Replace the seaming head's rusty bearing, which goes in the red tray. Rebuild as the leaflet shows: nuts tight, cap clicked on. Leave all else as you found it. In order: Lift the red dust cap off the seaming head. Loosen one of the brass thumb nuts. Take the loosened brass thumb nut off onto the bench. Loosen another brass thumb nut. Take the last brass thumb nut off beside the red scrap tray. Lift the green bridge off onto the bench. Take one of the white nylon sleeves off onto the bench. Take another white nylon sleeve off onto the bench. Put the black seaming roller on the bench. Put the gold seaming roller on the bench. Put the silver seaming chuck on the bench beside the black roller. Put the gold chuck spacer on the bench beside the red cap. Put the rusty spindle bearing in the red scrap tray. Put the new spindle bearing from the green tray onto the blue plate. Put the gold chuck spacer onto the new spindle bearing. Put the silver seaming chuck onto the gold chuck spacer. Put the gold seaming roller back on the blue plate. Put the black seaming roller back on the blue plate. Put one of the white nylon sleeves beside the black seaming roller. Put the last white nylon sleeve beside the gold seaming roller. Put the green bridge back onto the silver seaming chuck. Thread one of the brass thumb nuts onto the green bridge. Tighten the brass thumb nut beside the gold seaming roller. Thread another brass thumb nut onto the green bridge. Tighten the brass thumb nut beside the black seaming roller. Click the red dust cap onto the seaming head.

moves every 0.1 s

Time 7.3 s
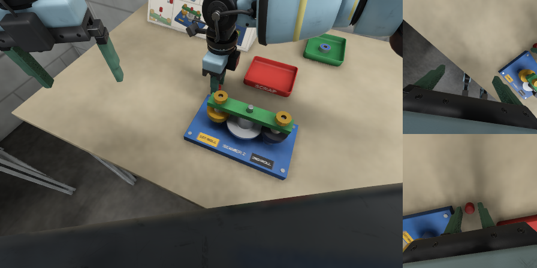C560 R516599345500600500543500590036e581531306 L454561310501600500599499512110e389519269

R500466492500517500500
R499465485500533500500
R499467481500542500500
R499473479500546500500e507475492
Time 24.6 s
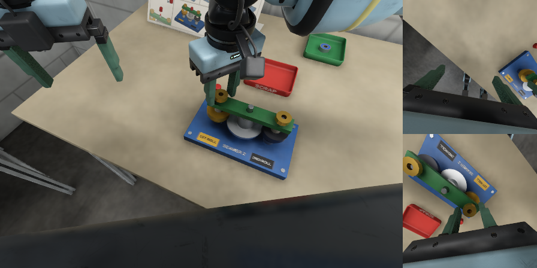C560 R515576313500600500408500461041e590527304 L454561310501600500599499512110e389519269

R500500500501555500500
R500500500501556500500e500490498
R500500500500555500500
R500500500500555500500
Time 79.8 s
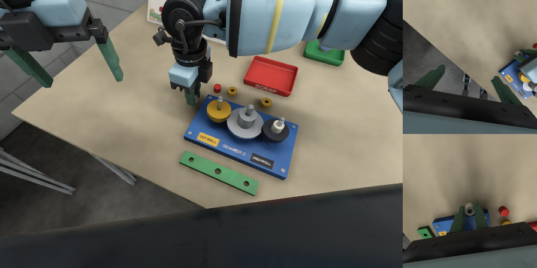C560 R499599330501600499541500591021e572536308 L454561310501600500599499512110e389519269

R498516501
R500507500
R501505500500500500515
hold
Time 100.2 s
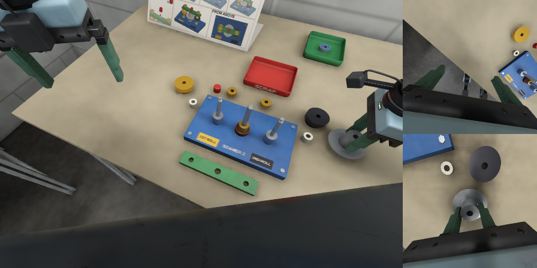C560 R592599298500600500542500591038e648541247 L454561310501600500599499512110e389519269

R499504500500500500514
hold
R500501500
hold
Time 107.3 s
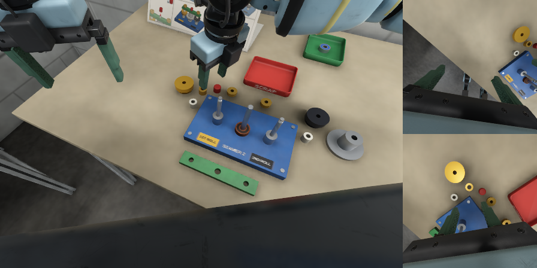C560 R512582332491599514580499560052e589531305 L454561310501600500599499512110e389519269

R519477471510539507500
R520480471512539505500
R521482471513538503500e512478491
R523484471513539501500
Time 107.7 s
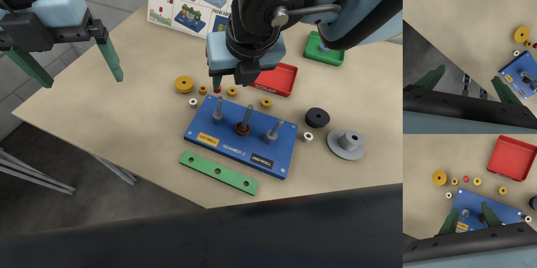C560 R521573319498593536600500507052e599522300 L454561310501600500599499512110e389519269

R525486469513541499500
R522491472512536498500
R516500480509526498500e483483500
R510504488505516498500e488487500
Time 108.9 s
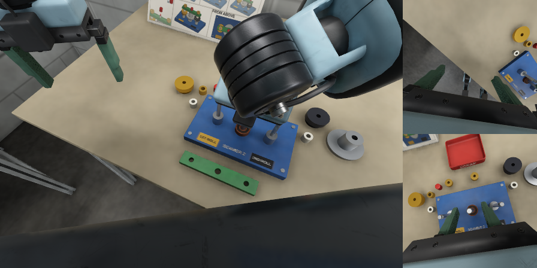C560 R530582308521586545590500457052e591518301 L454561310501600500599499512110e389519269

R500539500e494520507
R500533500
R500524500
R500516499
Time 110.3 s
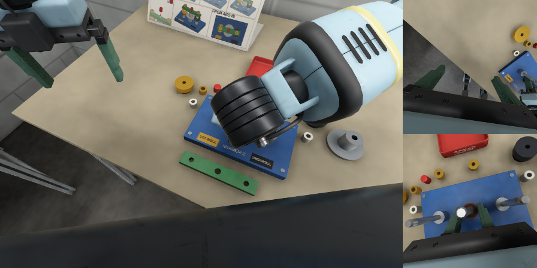C560 R530596308521587545591500458035e589528304 L454561310501600500599499512110e389519269

R500474500
R500462500e506475493
R500456500e506471491
R500455500e506475491
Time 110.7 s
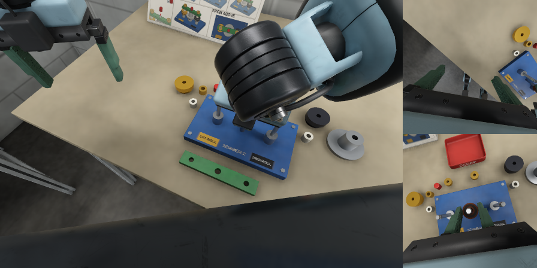C560 R530579308521586546591501458035e591518301 L454561310501600500599499512110e389519269

R501458502e506479491
R505470510e512484491
R511483519e516495492
R517497530499500500500e522507494
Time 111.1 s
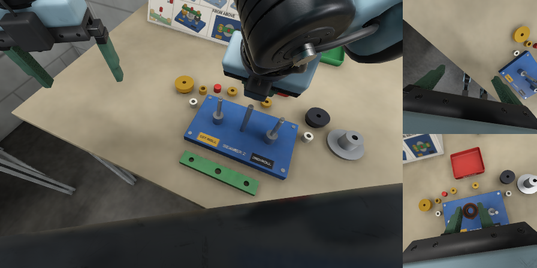C560 R533568313521587545591500458035e596512298 L454561310501600500599499512110e389519269

R521509539e524514495
R523517541e523516495
R522520540
R522521539
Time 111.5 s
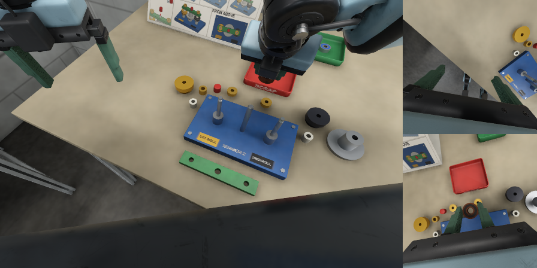C560 R543575331521587544591500458035e606519295 L454561310501600500599499512110e389519269

R522522539
R522524539
R521524537e506512499
R520523536
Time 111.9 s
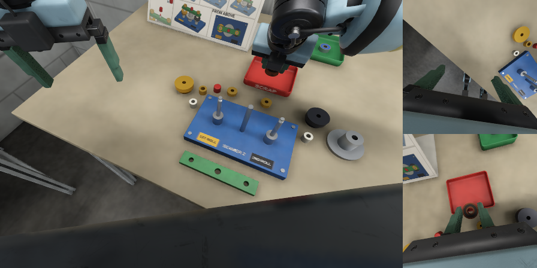C560 R553585348521587544591500458035e611526294 L454561310501600500599499512110e389519269

R518522534
R515519528
R510513519
R505507509
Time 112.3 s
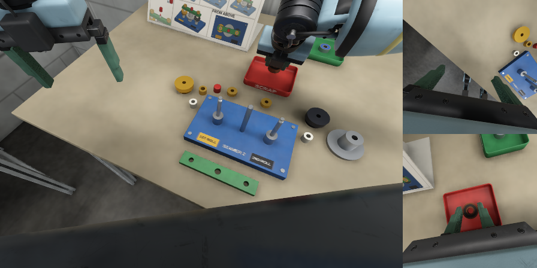C560 R558592358521587545591500458035e612531295 L454561310501600500599499512110e389519269

hold
hold
hold
R499509500
R499517500
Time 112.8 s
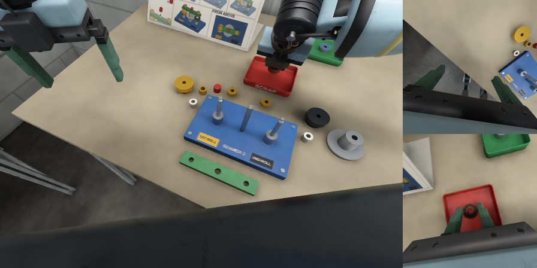C560 R558594358521587545591500458035e612532295 L454561310501600500599499512110e389519269

R500519500
R500513500
R500509500
R500506500501500499515
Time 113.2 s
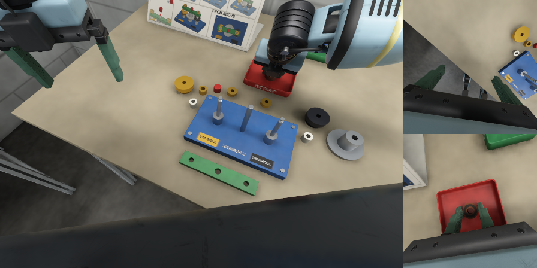C560 R558600358521587545591500458035e611535296 L454561310501600500599499512110e389519269

hold
hold
hold
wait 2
R500491500
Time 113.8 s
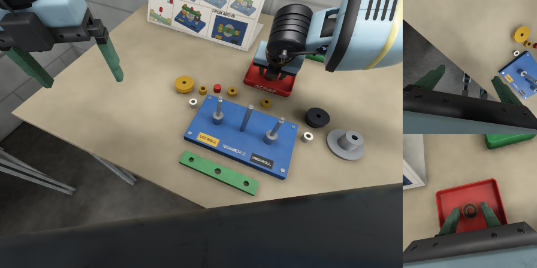C560 R558601358522586546591500458050e611535296 L454561310501600500599499512110e389519269

R502482501499500500503e502489498
R511479507e506488495
R521482514e511493492
R532488521e514497491
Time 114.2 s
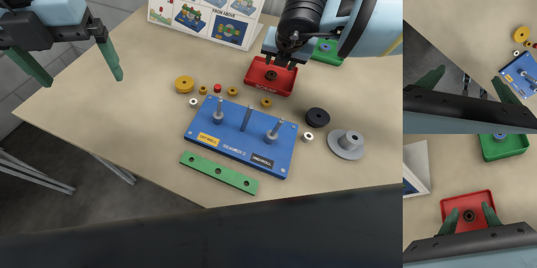C560 R563593362521587545591500458053e613531294 L454561310501600500599499512110e389519269

R539495525e514500490
R542498527e513502491
R542499526e510503493
R543501526e508504494
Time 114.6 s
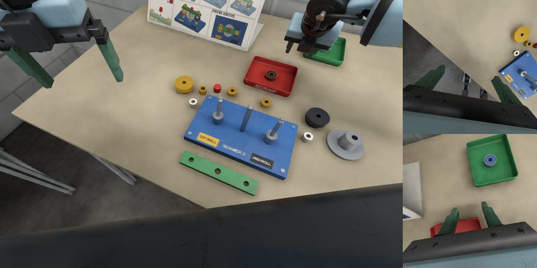C560 R581591373521587545591499458053e618532290 L454561310501600500599499512110e389519269

R542502527e505506496
R542503527e501507500
R542504526e499507501
R541504526e495505504
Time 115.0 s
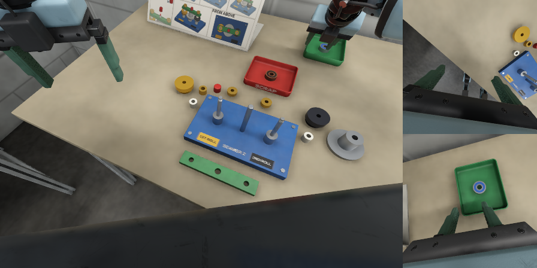C560 R600593384521587545591499458053e619535290 L454561310501600500599499512110e389519269

R537504524
R530503519
R521501514
R510501507
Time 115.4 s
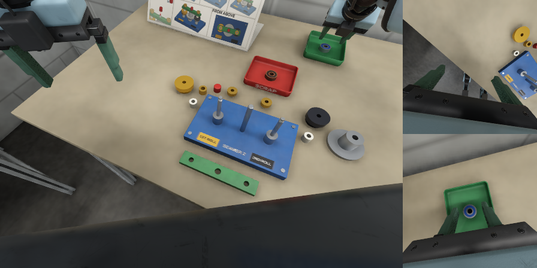C560 R613594393522587545591500458053e615537293 L454561310501600500599499512110e389519269

R502501502
R500500500500500501500
hold
R500500500500500500500
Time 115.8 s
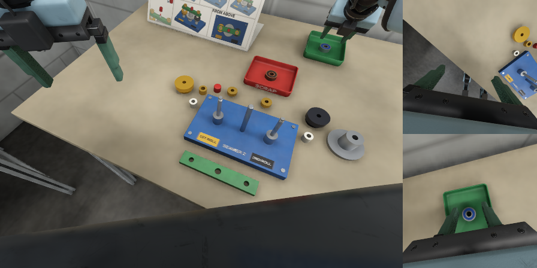C560 R614594393521587545591500458053e615537293 L454561310501600500599499512110e389519269

R499501500
R495504498
R491508497
R494513498
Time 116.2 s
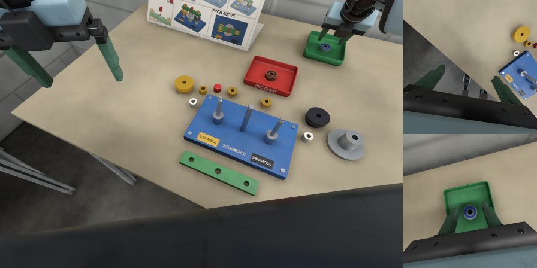C560 R612596393521587545591500458053e615538293 L454561310501600500599499512110e389519269

R498516499
R500512500
hold
hold
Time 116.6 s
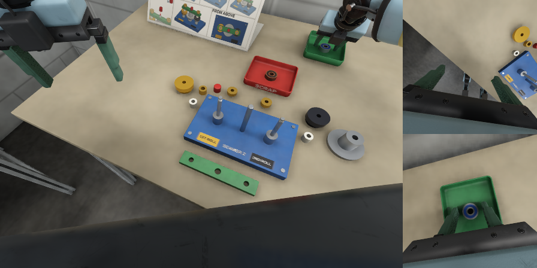C560 R612600393521587545591500458053e615540294 L454561310501600500599499512110e389519269

R500500499500500500471
hold
hold
hold
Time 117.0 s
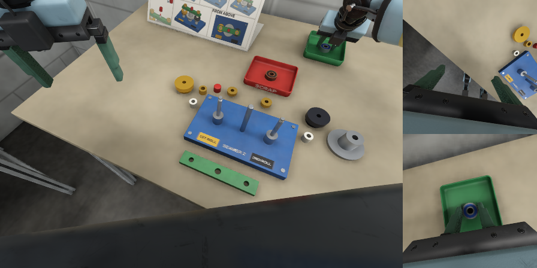C560 R612600392521587545591500458035e615540293 L454561310501600500599499512110e389519269

hold
hold
R500496500
R498491499
R490484490
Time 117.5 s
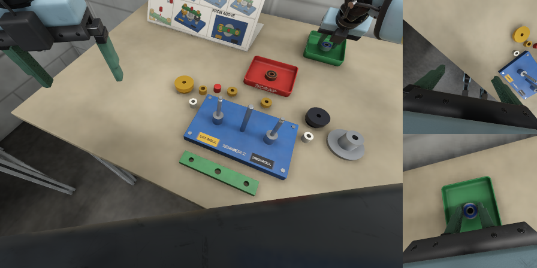C560 R611598392521587545591500458035e615539293 L454561310501600500599499512110e389519269

R480478479
R472478470
R467481465
R465485463e513488489
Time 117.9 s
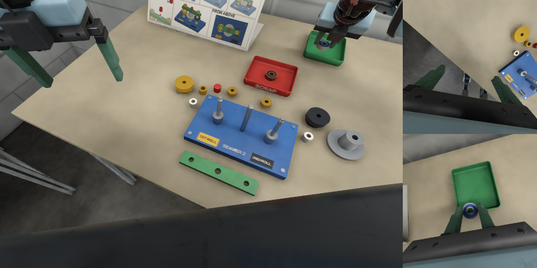C560 R598589378521586546591500458035e623534287 L454561310501600500599499512110e389519269

R464486462e508488491
R464487462e506491493
R463489462e503493496
R463488462e499491499
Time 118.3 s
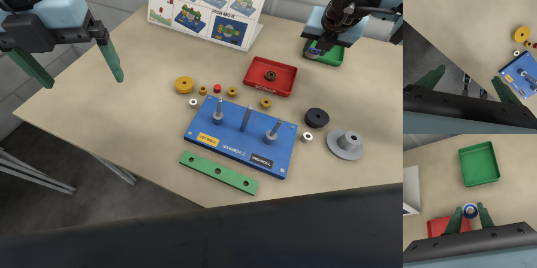C560 R582584362521586546591500458035e626530284 L454561310501600500599499512110e389519269

R463488461e497491501
R463489461e495492503
R462488462e491490506
R462490461e487490509
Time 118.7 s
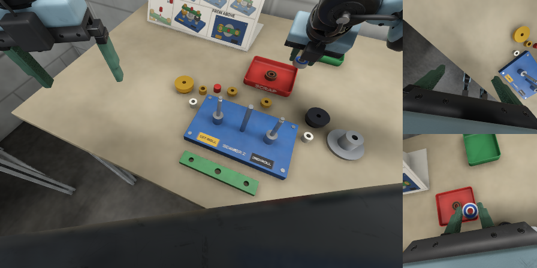C560 R566578345521587545591500458035e623526285 L454561310501600500599499512110e389519269

R462489461e483488511
R462490461500500500500e479488513
R462491461e476487514
R461491461e471487516
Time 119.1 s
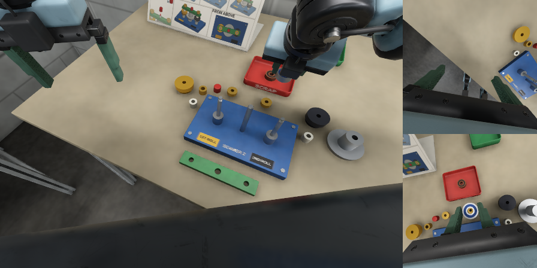C560 R550574328521586546591500458035e615520290 L454561310501600500599499512110e389519269

R461491460e467485516
R463492461e464485515
R465493463e462487514
R471495470e466490511
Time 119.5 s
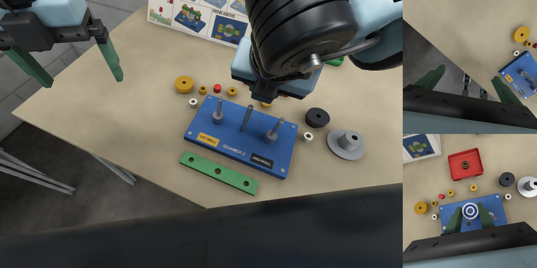C560 R534571312521586546591500458035e600514297 L454561310501600500599499512110e389519269

R479499479e474493507
R489500489
hold
R500500500
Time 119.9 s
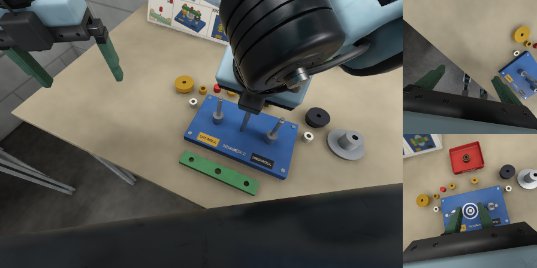C560 R530570308521587545591500458035e593512299 L454561310501600500599499512110e389519269

hold
hold
R499504500
R498508500
R499509501
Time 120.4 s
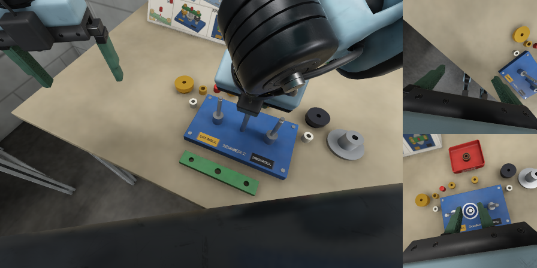C560 R530572308521587545591500458035e592513299 L454561310501600500599499512110e389519269

R500510501
R500518500
R500528500
R500534500
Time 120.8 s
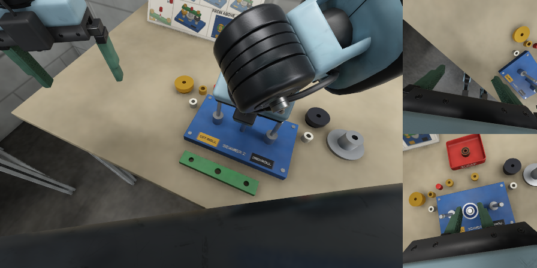C560 R530580308521587545591500458035e591518301 L454561310501600500599499512110e389519269

R500535500e493518506
R500532500
R500527500
R500518500501500501500
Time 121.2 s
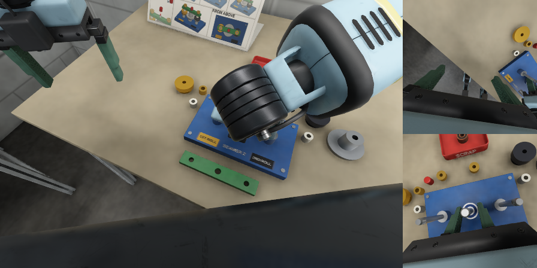C560 R530594308521587545591500458035e589526304 L454561310501600500599499512110e389519269

R500510500
R500504500
R500503500
hold
hold
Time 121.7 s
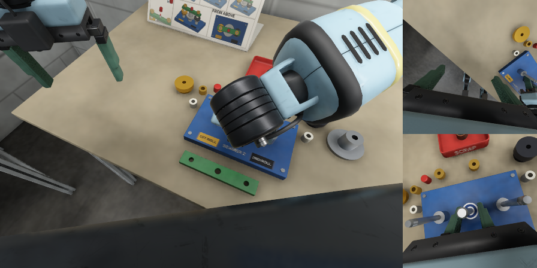C560 R530596308521586546591500458035e589527304 L454561310501600500599499512110e389519269

R500500500500500500500
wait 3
R500500501500500500515
hold
R500500500
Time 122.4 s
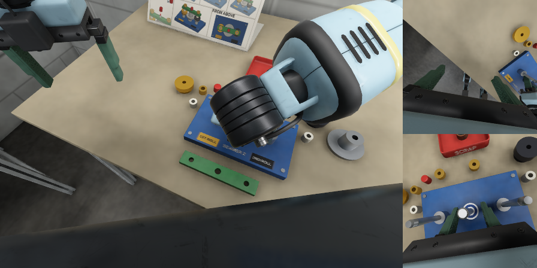C560 R530596308521586546591500458050e589527304 L454561310501600500599499512110e389519269

hold
R500496499
R500485499
R500473500499500500500
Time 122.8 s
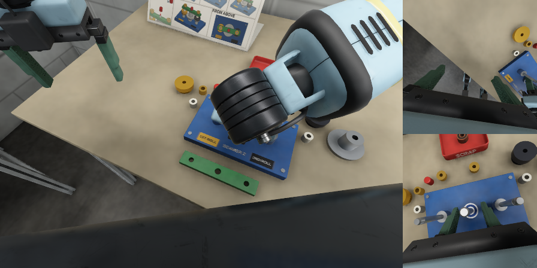C560 R530592308521586546591500458050e589526304 L454561310501600500599499512110e389519269

R500463500
R500457500e506473491
R500456500e505472490
R498462503499497500490
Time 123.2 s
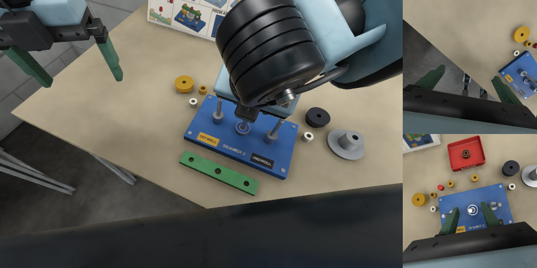C560 R530574308520587545591500459049e592515300 L454560310501600500599499512110e389519269

R492475510496488501500
R486491519492478502500
R480507527489468502500
R476518531487462501500e510524504
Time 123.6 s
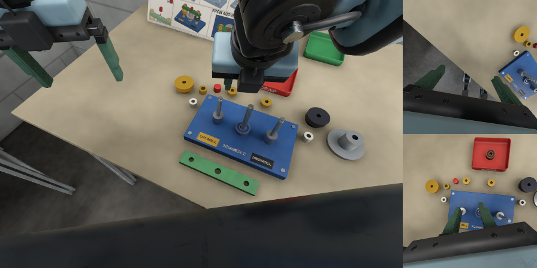C560 R523572317503593538600499496040e597517299 L454561310501600500599499512110e389519269

R476524530487460500500e501524506
R477527529487460498500e493522508
R479529529488460496500
R480530529489461494500
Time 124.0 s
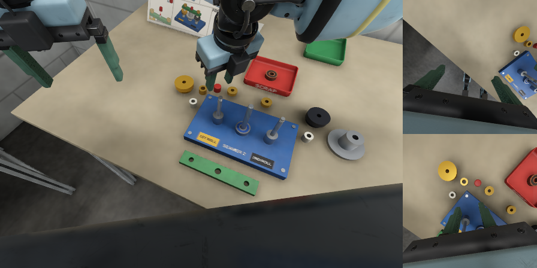C560 R513583330490598517585499552040e595527302 L454560310501600500599499512110e389519269

R480530529489461493500
R481530528491462491500
R486526523494469492500
R490519517496477494500
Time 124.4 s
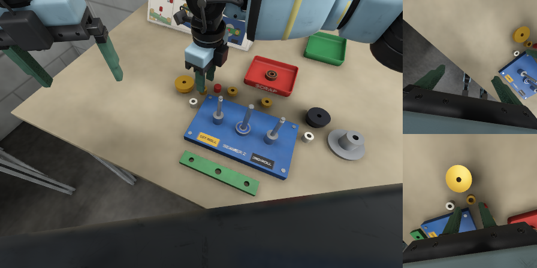C560 R507594341498600501549500587040e578535307 L454560310501600500599499512110e389519269

R495510509498487496500
R498504503
hold
hold
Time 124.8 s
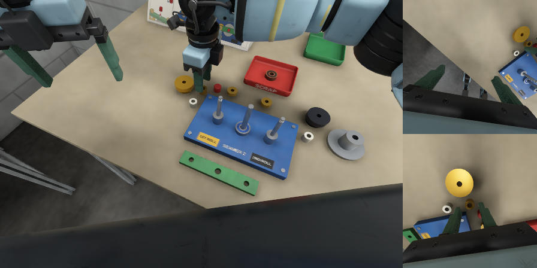C560 R506596343500600500542500591040e573536308 L454560310501600500599499512110e389519269

R500507500
R500514500
R500514500
R500510500
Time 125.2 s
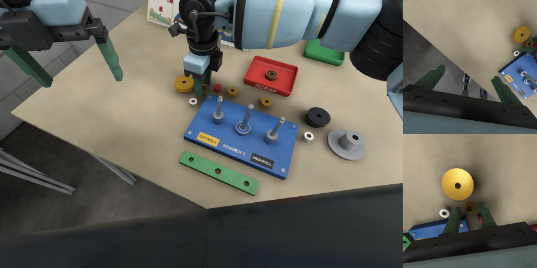C560 R506601343500600500543500590040e573539308 L454560310501600500599499512110e389519269

hold
hold
R500500500500500500472
hold
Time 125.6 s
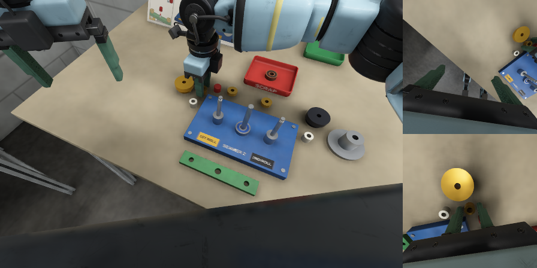C560 R506601343500600500543500590026e573539308 L454560310501600500599499512110e389519269

R500501500
hold
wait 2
R500496500
R500490499
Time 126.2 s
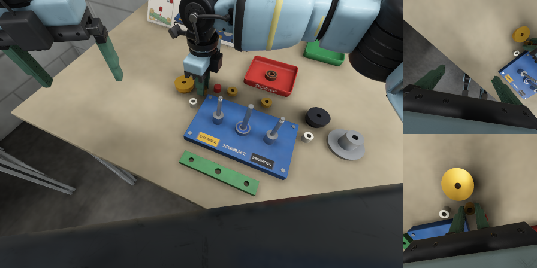C560 R506600343500600500543500591023e573539308 L454560310501600500599499512110e389519269

R504477494
R509466486
R515463478e525477495
R519467473e527478494
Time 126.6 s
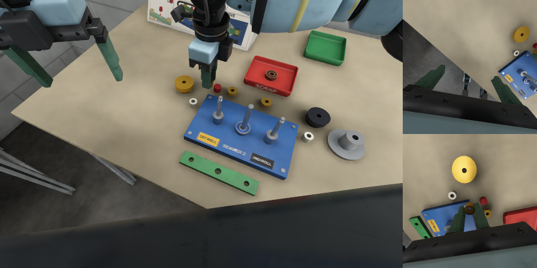C560 R510587336500600500542500591023e580532307 L454560310501600500599499512110e389519269

R521470469
R521472467
R523475466
R524477464
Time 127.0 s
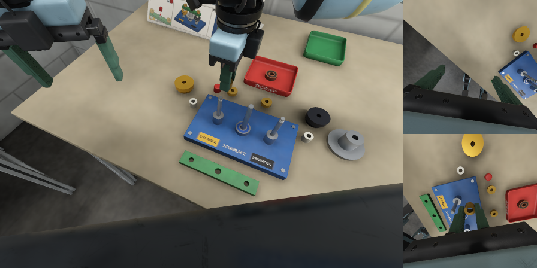C560 R520575321500600501542500591023e592525303 L454560310501600500599499512110e389519269

R524481464
R522485466
R518494473
R512501482e515498493
